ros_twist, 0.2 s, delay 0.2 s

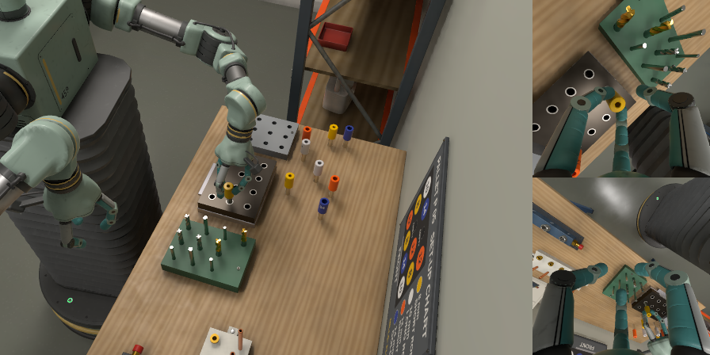R 280 -353 280, 0 0 -100, 0 100 0, 45, tips 0 -31 146, 26 15 146, -26 15 146. L 492 -85 123, -12 -32 -94, -27 -90 34, 33, tips 0 33 146, 18 -9 150, -18 -10 150. Base. Camera 662 -761 1041, -7 62 -78, 98 17 5

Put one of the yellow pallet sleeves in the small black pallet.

right_twist: {linear: {x: 0.000, y: 0.000, z: 0.000}, angular: {x: 0.00, y: 0.00, z: 0.00}}
right_gripper: {position: 0.045}
right_thumb: {thumb_x: 0.000, thumb_y: 0.000, thumb_z: 0.000}
right_index: {index_x: 0.000, index_y: 0.000, index_z: 0.000}
right_middle: {middle_x: 0.000, middle_y: 0.000, middle_z: 0.000}
left_twist: {linear: {x: 0.003, y: 0.008, z: -0.025}, angular: {x: 0.00, y: 0.00, z: 0.00}}
left_gripper: {position: 0.018}
left_thumb: {thumb_x: 0.000, thumb_y: 0.000, thumb_z: 0.000}
left_index: {index_x: 0.000, index_y: 0.000, index_z: 0.000}
left_middle: {middle_x: 0.000, middle_y: 0.000, middle_z: 0.000}
cmd_vel: {linear: {x: 0.000, y: 0.000}, angular: {z: 0.00}}
